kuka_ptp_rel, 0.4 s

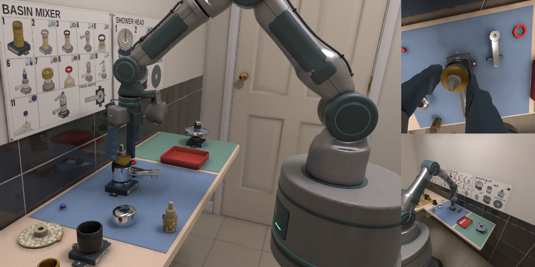R joints 6 38 95 0 46 -144, 614 -67 109, 1 -1 -100, -67 -74 0, 50. Torso joints 169. Base. Camera 396 845 472, 1 -95 -30, -100 -3 7

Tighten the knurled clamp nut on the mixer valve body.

PTP_REL {A1 -1.81, A2 -0.87, A3 1.76, A4 -0.16, A5 -0.99, A6 47.43}
GRIP(44.5)
